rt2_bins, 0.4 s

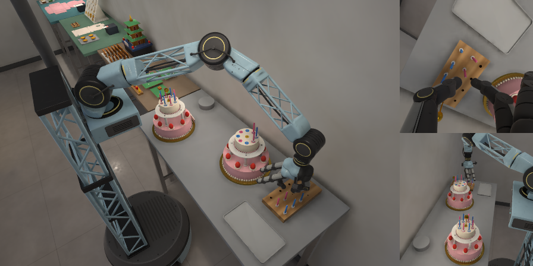R 597 -608 132, -5 7 -100, -57 81 9, 19, tips 0 -22 175, 30 123 159, 0 20 178, -30 125 157. Camera 21 -992 1075, 32 65 -69, 86 -50 -8

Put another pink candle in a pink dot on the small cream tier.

0 128 128 100 128 128 128 223 128 128 128 128 128 128 128 128 128 128 128 128
